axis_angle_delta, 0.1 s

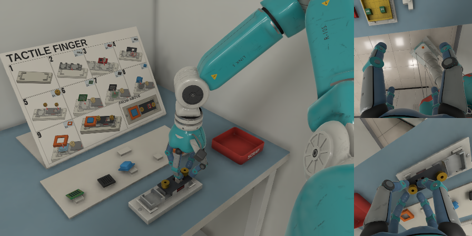R 251 -543 52, 1 0 -100, 93 -37 1, 27, tips 0 -20 123, 20 0 123, 0 20 123, -20 0 123. L 416 -50 260, 0 0 -100, 0 -100 0, 126, tips 0 73 123, 73 0 123, 0 -73 123, -73 0 123. Camera 208 36 536, 10 -85 -51, -99 -14 4

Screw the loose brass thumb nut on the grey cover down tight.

right position: 0.0 0.0 0.0; rotation: -0.01 -0.07 -1.00 0.1; gripper: 2.6; thumb: 0.0 0.1 0.0; index: -0.2 0.0 0.0; middle: 0.0 -0.2 0.0; ring: 0.2 0.0 0.0
left position: 0.0 0.0 0.0; rotation: -0.10 0.45 -0.89 0.1
